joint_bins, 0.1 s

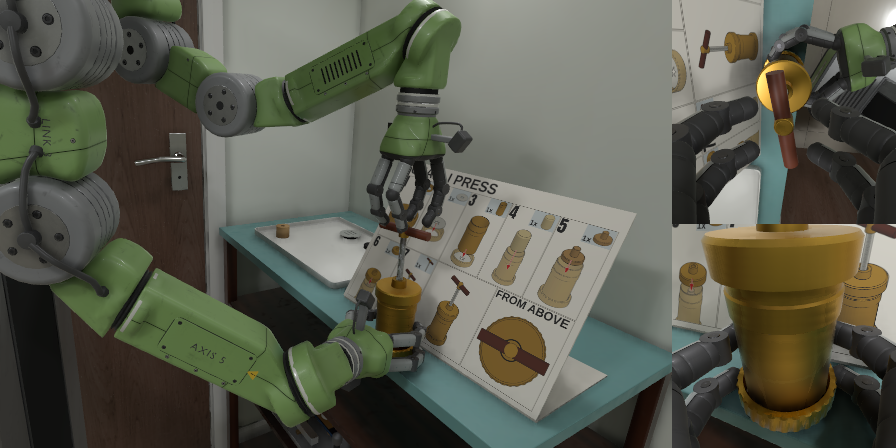R joints 3 -7 -10 74 -90 58 131, 463 -35 30, 70 69 -18, 70 -71 0, 52, tips 18 -32 146, 18 35 146, -18 42 146, -18 -39 146. L joints -31 2 51 65 109 161 166, 465 -36 222, 0 0 -100, -89 -45 0, 36, tips 19 26 147, 18 -26 146, -18 -26 147, -18 26 146. Torso joints 841. Base. Camera 219 -666 411, 21 93 -29, 98 -20 5

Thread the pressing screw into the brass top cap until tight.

128 128 128 128 128 128 128 75 128 128 128 128 128 128 128 128 128 128 128 128 128 130 123 131 130 125 132 75 128 128 128 128 128 128 128 128 128 128 128 128 128 128 128 128
